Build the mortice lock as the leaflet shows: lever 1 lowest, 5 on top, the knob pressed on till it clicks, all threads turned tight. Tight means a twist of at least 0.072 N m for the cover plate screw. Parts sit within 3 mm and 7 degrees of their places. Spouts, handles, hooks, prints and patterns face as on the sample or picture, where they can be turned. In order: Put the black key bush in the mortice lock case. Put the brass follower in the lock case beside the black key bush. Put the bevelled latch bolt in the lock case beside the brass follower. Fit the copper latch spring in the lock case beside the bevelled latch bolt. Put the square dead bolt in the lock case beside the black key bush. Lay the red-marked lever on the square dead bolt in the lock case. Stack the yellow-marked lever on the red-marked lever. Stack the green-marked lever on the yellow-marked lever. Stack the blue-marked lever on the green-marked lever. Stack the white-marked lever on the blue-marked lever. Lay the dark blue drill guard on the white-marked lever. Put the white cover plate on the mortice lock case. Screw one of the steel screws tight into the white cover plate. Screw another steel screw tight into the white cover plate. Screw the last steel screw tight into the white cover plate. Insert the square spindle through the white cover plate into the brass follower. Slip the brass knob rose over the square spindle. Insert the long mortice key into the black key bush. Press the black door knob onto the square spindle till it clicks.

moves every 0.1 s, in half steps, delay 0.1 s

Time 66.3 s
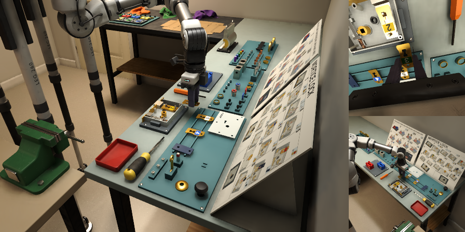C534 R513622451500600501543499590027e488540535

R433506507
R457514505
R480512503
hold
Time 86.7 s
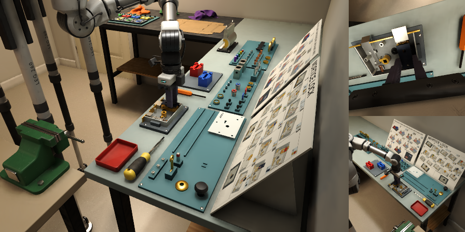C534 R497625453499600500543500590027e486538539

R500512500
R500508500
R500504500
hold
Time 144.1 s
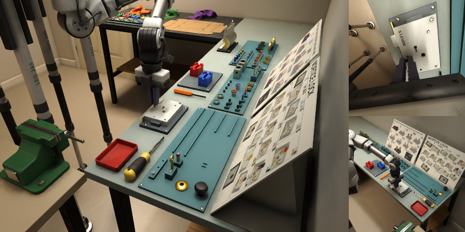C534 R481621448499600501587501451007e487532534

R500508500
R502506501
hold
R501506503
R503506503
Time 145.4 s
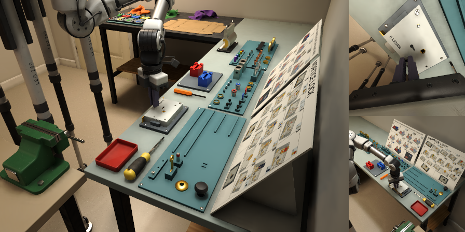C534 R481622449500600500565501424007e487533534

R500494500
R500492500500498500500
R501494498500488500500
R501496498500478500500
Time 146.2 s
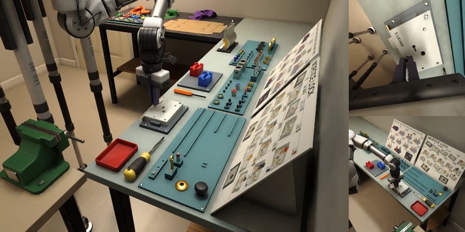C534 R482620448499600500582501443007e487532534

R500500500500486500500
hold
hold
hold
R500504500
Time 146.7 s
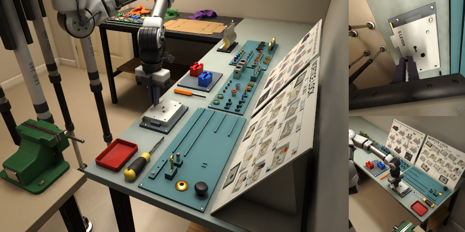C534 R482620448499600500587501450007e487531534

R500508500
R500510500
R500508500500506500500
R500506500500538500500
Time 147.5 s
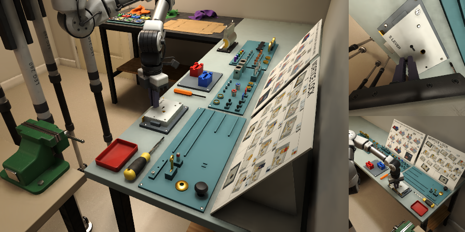C534 R481623448499600500565501424007e488533534

hold
R500506500
R500510500500508500500
R500508500500548500500
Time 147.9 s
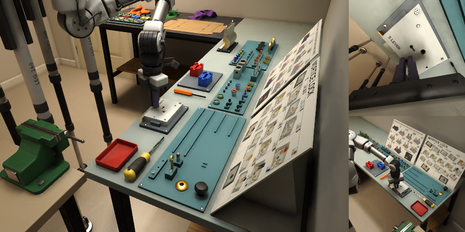C534 R481624448499600500564501423007e488533534

R500504500500592500500
R500504500500616500500
R500504500500620500500
R500504500500620500500
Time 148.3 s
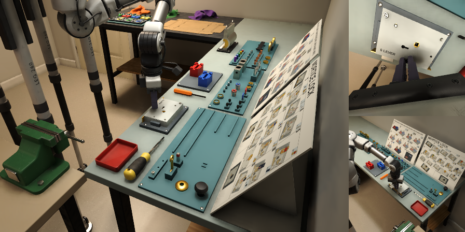C534 R481624448499600501502501400007e488534534

R500504500500620500500
R500504500500620500500
R500504500500622500500
R500504500500622500500
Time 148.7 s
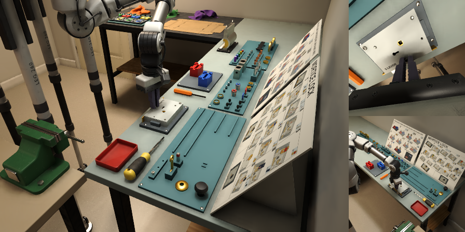C534 R481624448499600501424500435007e488535534

R500504500500620500500
R500504500500620500500
R500504500500620500500
R500504500500620500500
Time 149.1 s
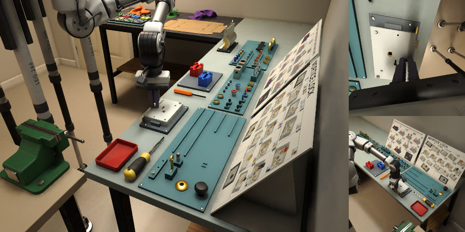C534 R482624448500600501402500518007e488535534

R500504500500620500500
R500504500500620500500
R500504500502622501500
R500504500502622501500
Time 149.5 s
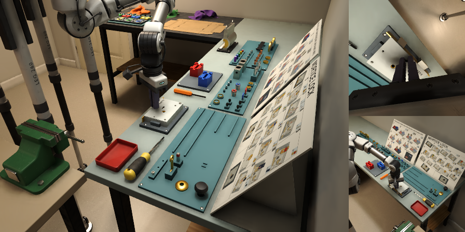C534 R482624448500600501452499587007e488536534

R498504499500620500500
R500502500500620500500
R499502502502620501500
R499502502502620501500
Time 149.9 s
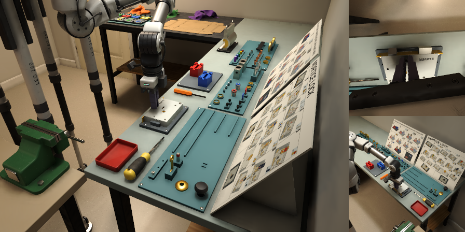C534 R482624448500600501538500593007e488536534

R499502502502620501500
R499502502502620501500
R499502502502612501500
R499502502500570500500
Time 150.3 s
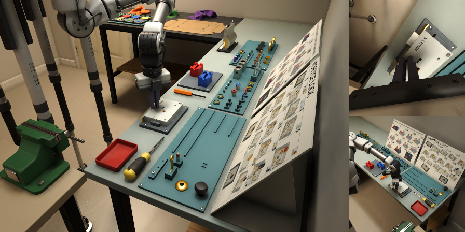C534 R482624448500600501596500529007e488536534

R499502502500526500500
hold
hold
R499502502502498501510
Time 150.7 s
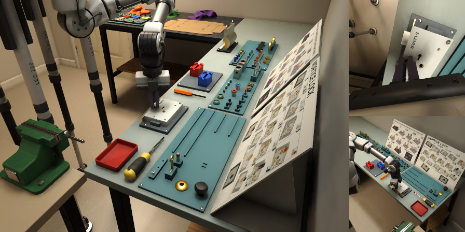C534 R482624448500600500600500508007e488537534

R499502502502498501505
hold
hold
hold
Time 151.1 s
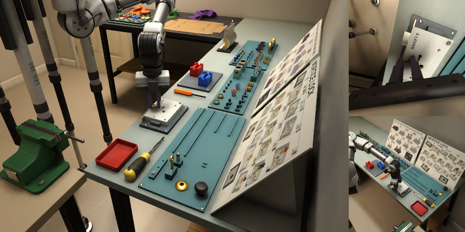C534 R481624449500600501600500509016e488536534

hold
R500500500500492500500
R500500500500452500500
R501500498500408500500e502504501
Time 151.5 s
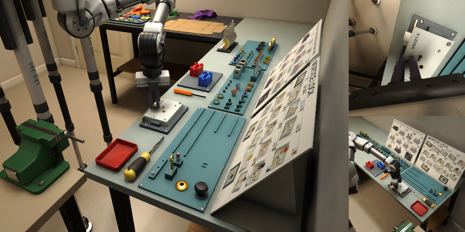C534 R481624449500600501599500515012e488537534

R501500498500386500500
R500500500500382500500
R500500500500382500500
R500500500500382500500
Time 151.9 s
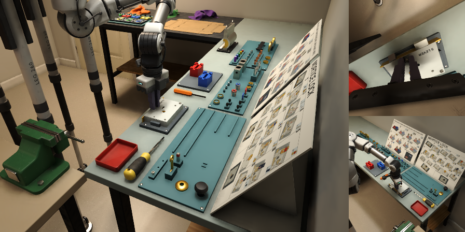C534 R482624448499600501555500583012e489537534

R500500500501382498500
R500500500501382498500e501504503
R500500500498382499500
R500500500498382499500
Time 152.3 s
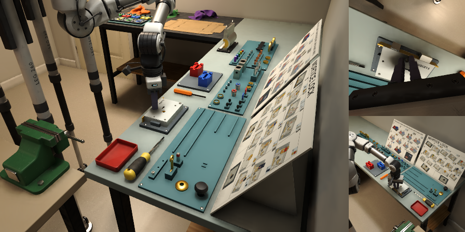C534 R481624448500600501471499596012e489536534

R500500500500382500500
R500500500500384500500
R500500500500384500500
R500500500500382500500
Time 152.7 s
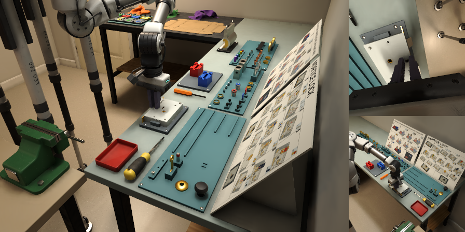C534 R482624448500600501408499539012e488536534

R500500500500382500500
R500500500500382500500
R500500500500382500500
R500500500501382498500
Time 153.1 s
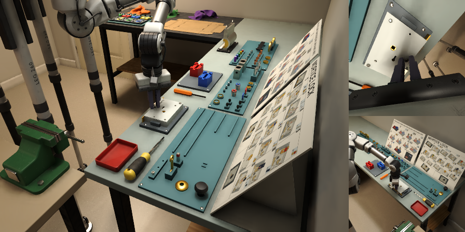C534 R481624448499600501411500454012e488535534

R500500500501382498500
R500500500498382499500e497500501
R500500500498382499500
R500500500500382500500
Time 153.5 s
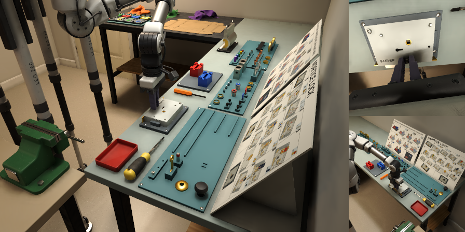C534 R481624448499600500478500402012e488534533

R500500500500382500500e501500498
R500500500500390500500
R500500500500432500500
R500500500500476500500
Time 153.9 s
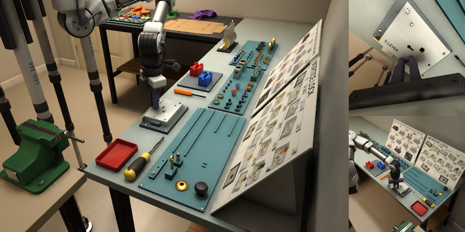C534 R481624448499600500556501417012e488534534

R500500500500496500500
hold
R500500500500500500488
hold
hold
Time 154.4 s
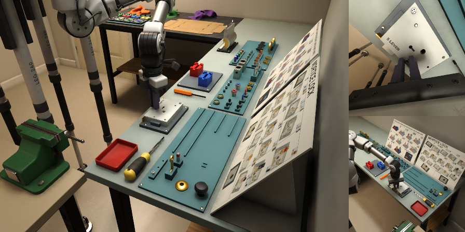C534 R481624448499600500560501420012e488534533

hold
R500500500
hold
R500500500500508500500
R500500500500548500500
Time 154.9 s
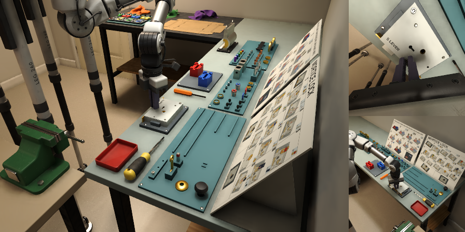C534 R482624448499600500560501420008e488534533

R500500500500592500500
R500500500500612500500
R500500500500616500500
R500500500500618500500
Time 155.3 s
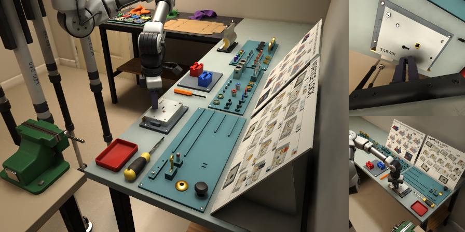C534 R482624448499600500508500400008e488534534

R500500500500618500500
R500500500500616500500
R500500500500616500500
R500500500500616500500
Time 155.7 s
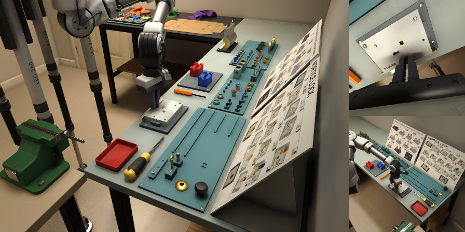C534 R482624448499600501429500430008e488535534

R500500500500616500500
R500500500500616500500
R500500500500618500500
R500500500500618500500
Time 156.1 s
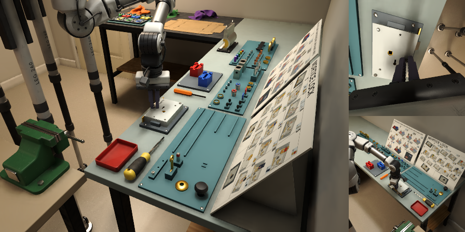C534 R482624448499600501400499509008e488535534

R500500500500616500500
R500500500500616500500
R500498500500616500500
R500498500500616500500
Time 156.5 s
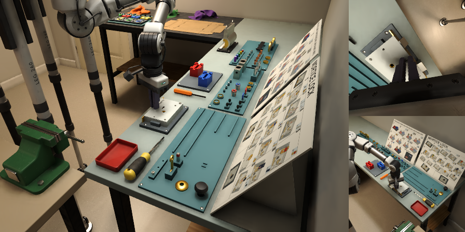C534 R482624448499600501443499582008e488536534

R500498500500618500500
R500498500500618500500
R500498500500616500500
R500498500500616500500
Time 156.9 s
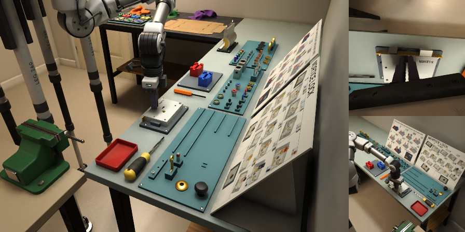C534 R482624448499600501526500597008e488536534

R500498500500618500500
R500498500500618500500
R500498500500608500500
R500498500500568500500
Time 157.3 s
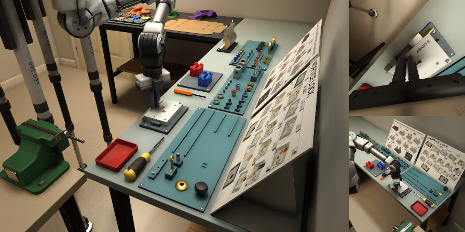C534 R482624448499600501590500543008e488536534

R500498500500526500500
Re500506500
hold
hold
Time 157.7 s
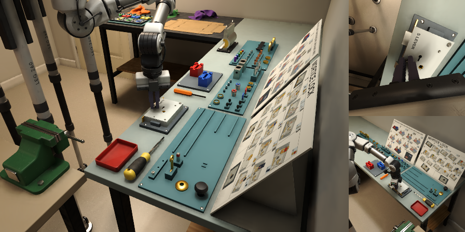C534 R482624448499600501599500513008e489537534

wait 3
R500496500
hold
hold
R500496500500500500510
R500496500500500500505
hold
hold
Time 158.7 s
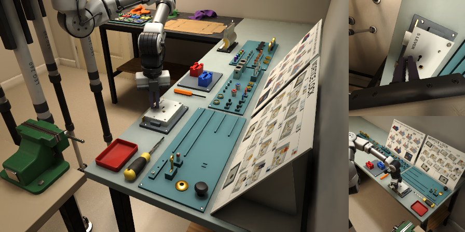C534 R482624448499600501599500513011e489537534

hold
hold
R500502500500474500500
R500502500500428500500
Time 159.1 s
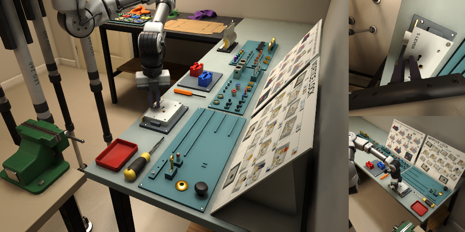C534 R482624448499600501599500516013e488537534

R500500500500394500500
R500500500500384500500
R500500500500384500500
R500500500500384500500
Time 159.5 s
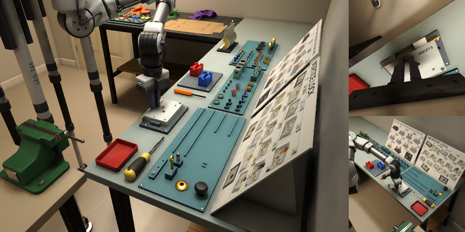C534 R482624448499600501561500579013e488536534

R500500500500384500500e500502500
R500500500500384500500
R500500500500384500500
R500500500500382500500
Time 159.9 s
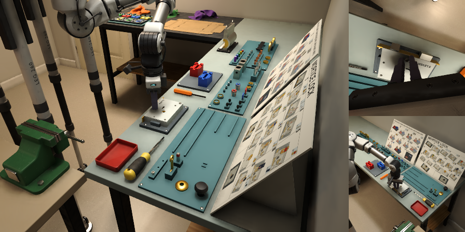C534 R482624448499600501479499598013e488536534

R500500500500382500500
R500500500501384498500
R500500500501384498500e501502503
R500500500500384500500
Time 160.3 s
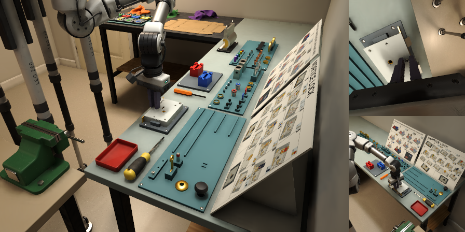C534 R482624448500600501412499547013e488535533

R500500500500384500500
R500500500500384500500
R500500500500384500500
R500500500501382498500
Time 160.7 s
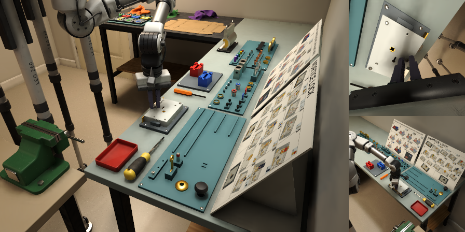C534 R482624448499600501407499463013e488535533

R500500500501382498500
R500500500498384499500
R500500500498384499500
R500500500500384500500
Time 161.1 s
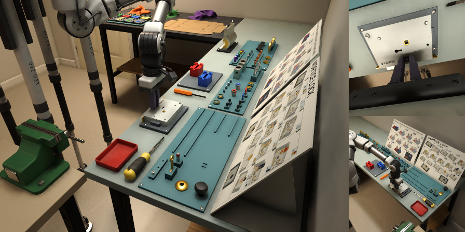C534 R482624448499600500468500405013e488534533

R500500500500384500500e500500494
R500500500500384500500
R500500500500408500500
R500500500500454500500
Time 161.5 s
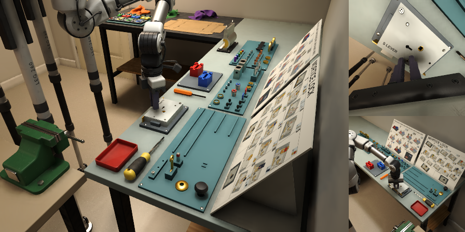C534 R482624448499600501550501413013e488533533

hold
hold
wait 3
R500502500
hold
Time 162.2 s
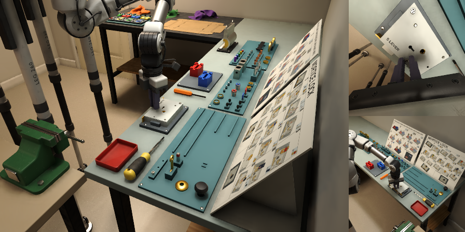C534 R482624448499600501559501419013e488533533

hold
hold
R500500500500500500487
hold
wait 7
